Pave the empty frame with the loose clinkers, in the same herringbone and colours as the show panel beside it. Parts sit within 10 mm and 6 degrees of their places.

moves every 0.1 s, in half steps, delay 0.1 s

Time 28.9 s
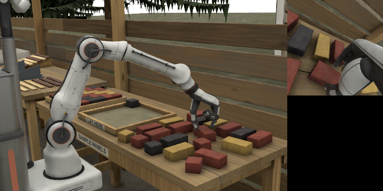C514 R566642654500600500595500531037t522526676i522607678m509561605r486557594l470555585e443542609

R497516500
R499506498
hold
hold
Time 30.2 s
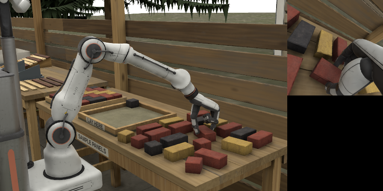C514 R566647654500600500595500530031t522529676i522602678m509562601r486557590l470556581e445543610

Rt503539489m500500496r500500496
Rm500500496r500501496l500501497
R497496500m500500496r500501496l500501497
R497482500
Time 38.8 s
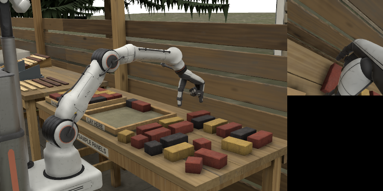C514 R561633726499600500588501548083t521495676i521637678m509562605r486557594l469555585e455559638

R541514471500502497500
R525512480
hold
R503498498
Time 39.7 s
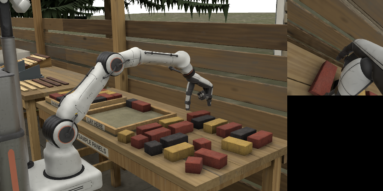C514 R569636720500600500588500547083t521495676i521637678m509562605r486557594l469555585e460562637

R500540500
R499536498
R499526498
R499516498
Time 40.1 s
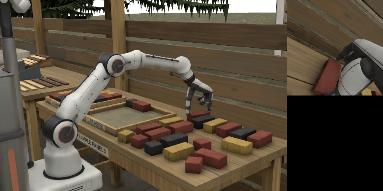C514 R569644721500600500588501547083t521495676i521637678m509562605r486557594l469555585e461564638

R499506498
hold
hold
Rt500505500i500496500
Rt500510500i500490500
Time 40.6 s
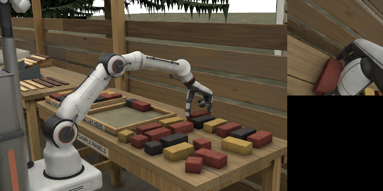C514 R569647721500600500588500547083t521495676i521637678m509562605r486557594l469555585e461564638

Rt500502500i500486500
R500498497t500504501i500498501
Rt500518502i501485502m500500498r500500498l501501498
Rt501535501i502472501m500499495r500500496l501501496
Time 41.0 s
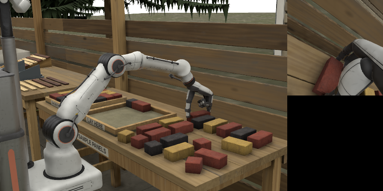C514 R569647721500600500588500547080t521495676i521632677m509562605r486557594l469555585e461564638

R499498498t502545499i503460499r500500496
Ri503460498m500500495r500500496l501501496
Rm500500495r500500496l501501496
Ri502459498r500500496
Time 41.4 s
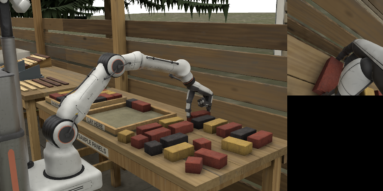C514 R569647721500600500588500547076t521499676i522632678m509561600r486557590l470556580e461564638

Rm500500496r500501496l500501497
Rm500500496r499501496l500501497
hold
Rm500501496r499501496l500501497
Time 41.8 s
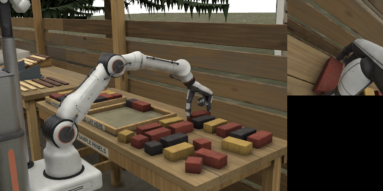C514 R569647721500600500588500547076t521499677i521632678m509561595r486558585l470558576e461564638

R497500500
hold
Rm500502498r500502498l500501499
hold
hold
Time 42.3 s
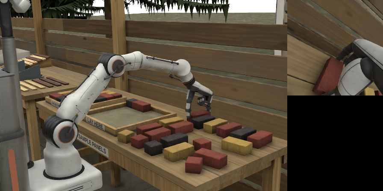C514 R569647721500600500588500547077t521499677i521632678m509563590r486560580l469559573e461564638

R499484498
R499462498
R499426498502498499500
R492400503502494499500
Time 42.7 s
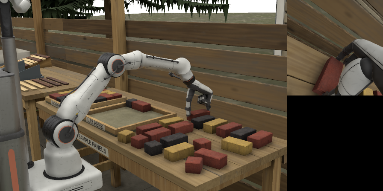C514 R569643721499600500588501548077t521499677i521632678m509564589r486560580l469560573e461564638

R464408518500482500500
R432436532500470500500
R415466539500464500500
R417486538500462500500
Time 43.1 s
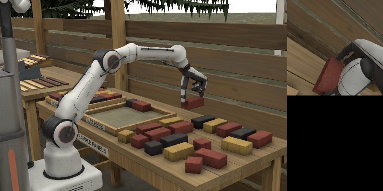C514 R559627726500600500579500561077t521499677i521632678m509564589r486560580l469560573e456559636

R418496540501460502500
R420498539501462502500
R423496537501462502500
R425498535501462502500
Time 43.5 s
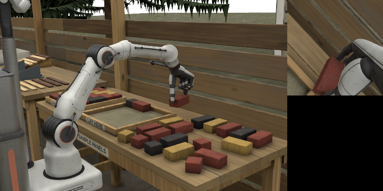C514 R542627735501600499559500581077t521499677i521632678m509564589r486560580l469560573e450554636

R426498534501462502500
R426498534501462504500
R428496533501462504500
R430498532501462502500
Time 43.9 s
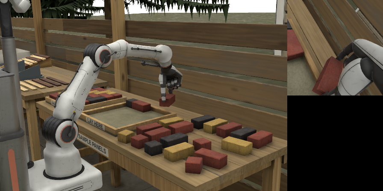C514 R527628743501600499534500594077t521499677i521632678m509564589r486560580l469560573e447553637

R428498533501462502500
R429498535501464502500
R427498536502462503500
R428498533501462504500
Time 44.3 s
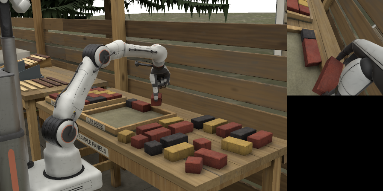C514 R511628751501600500506500600077t521499677i521632678m509564589r486560580l469560573e445554640

R428496533500462503500
R426496534501464502500
R425498535501464502500
R425498535501464502500
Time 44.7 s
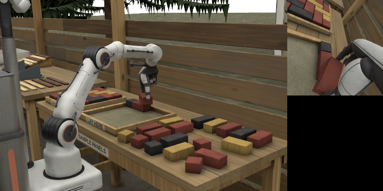C514 R496629759501600500478500597077t521499677i521632678m509564589r486560580l469560573e445557645

R419498537500462503500
R417496538500464503500
R423496537501468502500
R434496531501472502500
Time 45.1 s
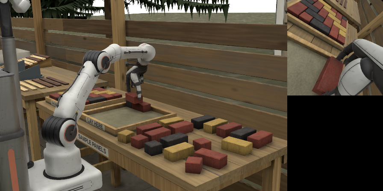C514 R478629768501600500452501588077t521499677i521632678m509564589r486560580l469560573e444562653

R450496523500480503500
R466496514500488503500
R485496503
R494494499
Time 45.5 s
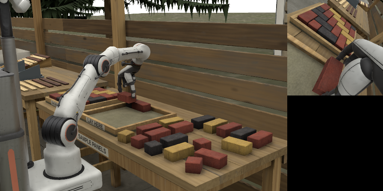C514 R469630773500600499440501580077t521499677i521632678m509564589r486560580l469560573e442568659

hold
hold
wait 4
R499492496
hold
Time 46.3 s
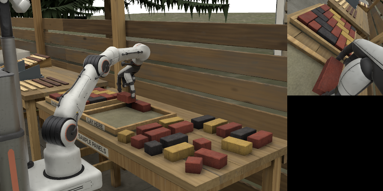C514 R468630774500600500440500580077t521499677i521632678m509564589r486560580l469560573e442568659

hold
R500494497
R500504497
R503520498
R502534499
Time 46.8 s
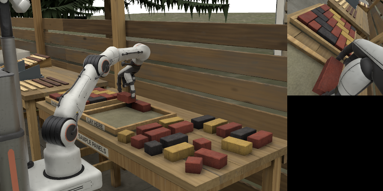C514 R469630773500600500440500580077t521499677i521632678m509564589r486560580l469560573e442568659

R500540497
R500536500
R503532505
R502522506
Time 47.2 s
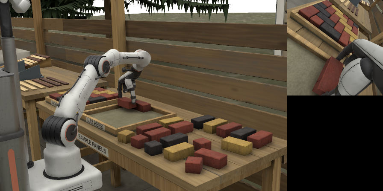C514 R469640774500600499440500580077t521499677i521632678m509564589r486560580l469560573e443569660

R502512503
R500504500t501521501i501479501
Rt499500500i499500500
Rt500499500i500501500
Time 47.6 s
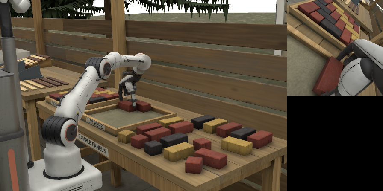C514 R470644775500600500440500580078t522499677i521632678m509564589r486560580l469560573e444571661

Rt500498500i500501500
Rt500498500i500501500
Rt500498500i500502500
Rt500497500i500505500m500498506r500499502l501497503
Rt500498500m500499508r500497509l500498504
R500498497i500502500m500499508l501497508
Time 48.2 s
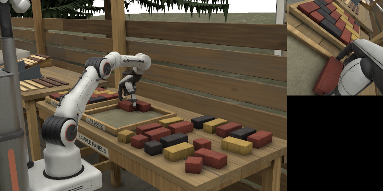C514 R470644775500600500440500580084t522494676i521637678m509563590r486560580l469559573e444571661

Rm500500509r500499505l500499505
Rm500499508r500500503
Rr500500503l501500502
Rm500500503l501500502
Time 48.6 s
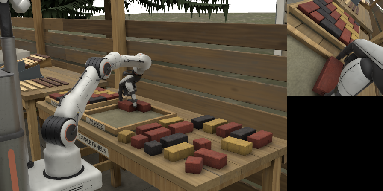C514 R470644775500600500440500580086t521493676i521639678m509562602r486558589l469556580e444571661

Rr500500503l501500502
Rr500500503l500500503
R499488498t500499500i500502500
R499470498
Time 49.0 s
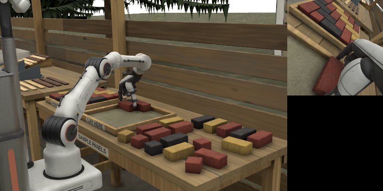C514 R470644775500600500440500580086t521493676i521639678m509562605r486557593l469556583e444571661

R501450487l501499501
R503432469
R508436441
R514460415
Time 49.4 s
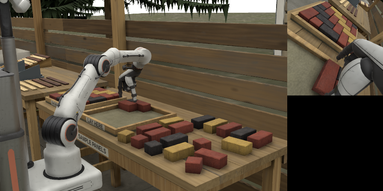C514 R470633771500600500440500580088t521492676i521641678m509562605r486557594l470555585e443567659

R517486398500498500500t500507500i500494500
R515496392t500513500i500488500
R515500392t500513500i500488500
R517500391t500513500i500488500
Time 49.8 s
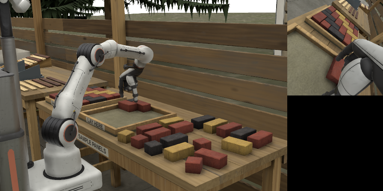C514 R473630750501600501440499580074t522502676i521632678m509562605r486557594l470555585e439553643

R517500391t500513500i500488500
R515502392497498502500t500513500i500488500
R515502392t500511500i500488500
R516502394t500510500i500489500
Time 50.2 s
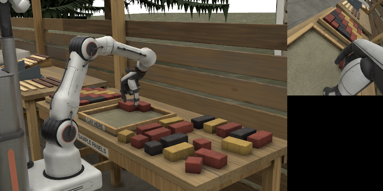C514 R476631727500600502439499580051t521517676i521617678m509562605r486557594l470555585e434544629

R517500391i501492500m500500499r500500499l500500499
R517500391496498501500t500498500i500499500m499500500r500499500l500501500
R517500391t500501500i500499500l500501500
R514502395t501509499i501489499m500500499r500500499l500500499
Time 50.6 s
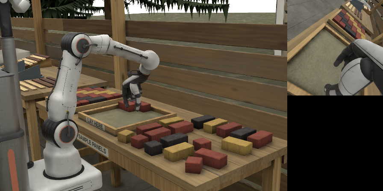C514 R480631704500600502439499579041t522522677i521609678m509562605r486557594l470556584e429539617

R517502391497498500500t500502500i500499500m500500501r500501500l500499500
R515500392t500507499i500494499m501500500r500501499l500500499
R516500394t499497500i499505500m500500501r500500501l501500501
R516502394
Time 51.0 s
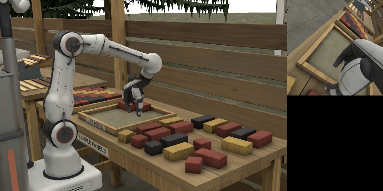C514 R483631682501600502438499579033t522529676i522604677m509562605r486557593l469555584e423536608

R518502393496498501500t500496501
R517502395
R516504394
R517506395
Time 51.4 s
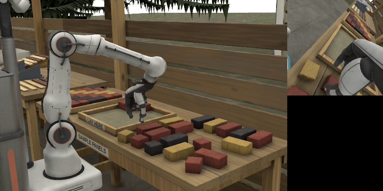C514 R486631659501600502438499578038t521525677i521607678m509562605r486557594l470555585e418535602

R515510402
R514516415
R510520434
R506518457
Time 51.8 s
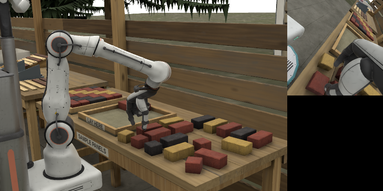C514 R488634639501600502438499578038t522525677i521607678m509562605r486557594l470555585e416535600

R504510478497498502500
R503504491
hold
hold
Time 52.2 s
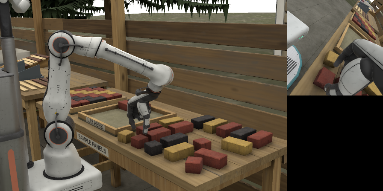C514 R489636635500600501437499578038t522525677i521607678m509562605r486557594l470555585e418535600

hold
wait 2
R498500501
hold
R500500500
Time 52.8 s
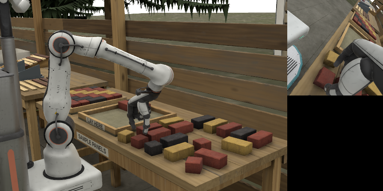C514 R489636635500600500437500578038t522525677i521607678m509562605r486557594l470555585e418535600

hold
hold
R500518500
R500538500
R500544500
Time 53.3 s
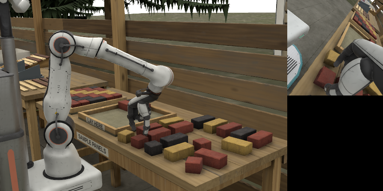C514 R489639635499600500437500578038t522525677i521607678m509562605r486557594l470555585e419535600

R499538498
R497526500
R499518498
R500508500
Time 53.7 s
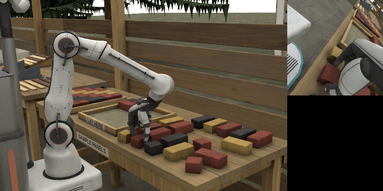C514 R489646635499600500437499578038t522525677i521607678m509562605r486557594l470555585e423536601

hold
hold
Rt500504500i500498501
R499500498t500510500i500493501
Rt500513500i500488500
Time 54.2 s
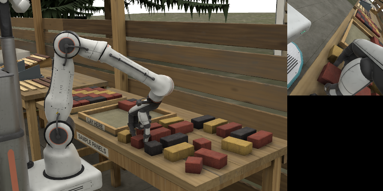C514 R489647635500600500437500578036t522527677i521607678m509562605r486557594l470555585e423536601

Rt500500499i500491500
Rt501514497i502486497m500500498r500500498l500500498
Rt503528493i504473493m500500495r500500496l500500496
Rt503541489i505464488r500500496l501500496
Rm500500495r500500496l501501496
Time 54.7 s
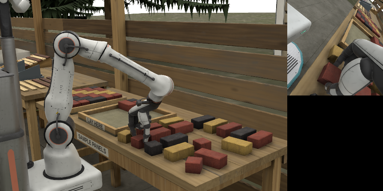C514 R489647635500600500437500578032t521528677i522602678m509562603r486557592l470556583e423536601

Rt503540489i504463489m500500496r500500496l501501496
Rt504540489m500500496r500500496
Rm500500496r500501496l500501497
R500496500m500500496r500501496l500501497
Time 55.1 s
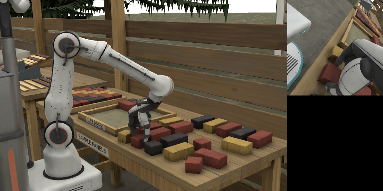C514 R489647635500600500437500578031t521530677i521602678m509562597r486557587l470557578e423536601

R499482498i506463488m500500496r499501496l500501497
R497462500m500500496r499501496l500501497
R498434501
R497414507m500501497r500502498l500501498
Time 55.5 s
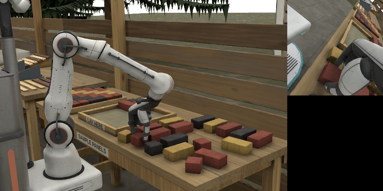C514 R489644635500600500437500578031t521530677i521602678m509562592r486558582l470558574e421536600

R489420537500502500500
R480442573
R473468594m500501499r499502499
R470488601500500500500
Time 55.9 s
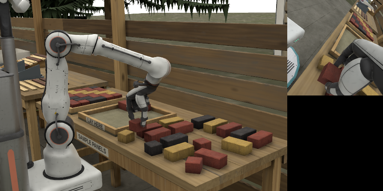C514 R487628643500600500438500578032t521529677i521602678m509563589r486559580l469559573e415535600

R469498607
R469500607
R470500604
R468500605504502499500
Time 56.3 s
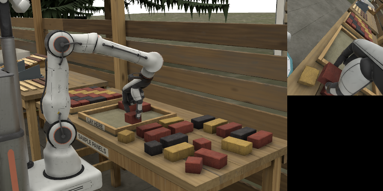C514 R481627666500600498438501578032t521529677i521602678m509564589r485561580l469559572e416535602

R470500604
R472500603
R471500605
R469500607504502499500
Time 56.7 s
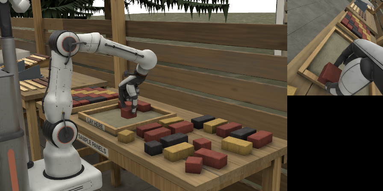C514 R475628688500600498438501579032t521529677i521602678m509564588r485561580l469559572e420536607

R470500604
R468500605
R470498604
R470498604504502499500
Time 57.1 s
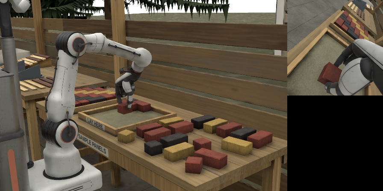C514 R469629712500600498439502579032t521529677i521602678m509564588r485561580l469559572e425538616

R472500603
R471500605
R471500605
R470500604
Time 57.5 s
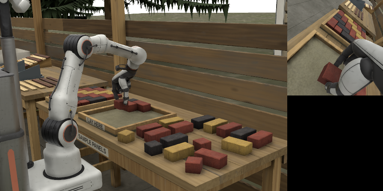C514 R463629734500600498439502579032t521529677i521602678m509564588r485561580l469559572e429543629

R472498603504502499500
R473498602
R475498593
R478500576
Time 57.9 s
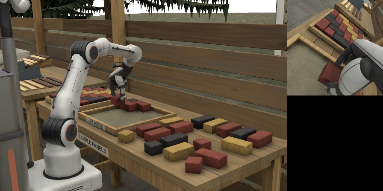C514 R457630757500600498440502580032t521529677i521602678m509564588r485561580l469559572e433551644

R484498555
R491498536
R497496517
Rt503540488
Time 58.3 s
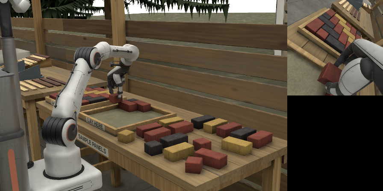C514 R453630770500600498440501580032t521529677i521602678m509564588r485561580l469559572e434558654

hold
R500496497503502500500
hold
hold
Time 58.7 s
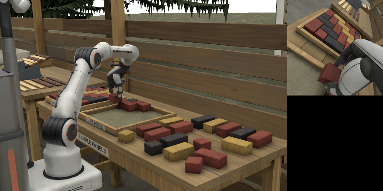C514 R453630771500600500440500580032t521530677i521602678m509564588r485561580l469559572e434558653

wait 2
R499494496
hold
R499494496
hold
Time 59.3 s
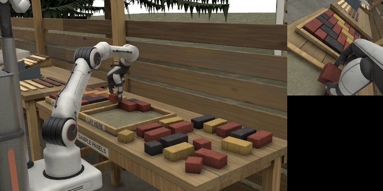C514 R453630771500600500441500580032t521530677i521603678m509564588r485561580l469559572e434558653

hold
R500514497500498500500t502539489
R502532496
R502544496
R500540497
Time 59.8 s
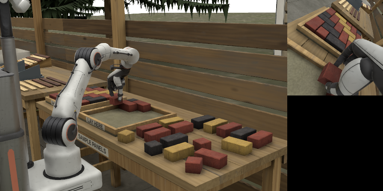C514 R453635771500600500440500580032t521530677i521602678m509564588r485561580l469559572e434558654

R500536500
R502530506
R501518504
R501508502t502530493i504471493
